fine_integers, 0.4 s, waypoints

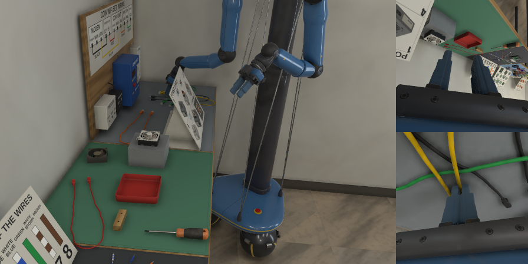R 144 -578 17, 12 -35 -93, 94 33 0, 4. L 426 121 298, 68 -18 -71, 26 96 0, 34. Base. Camera 1576 884 805, -68 -57 -46, -66 75 6
14411,-57761,1734,16211,22971,-3155,369,42583,12093,29826,3146,23422,-1253,3365,0,0,0

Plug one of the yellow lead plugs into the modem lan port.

16035,-57907,1769,15535,23381,-3043,4,42582,12132,29821,3143,23421,-1258,3365,-1,12,4
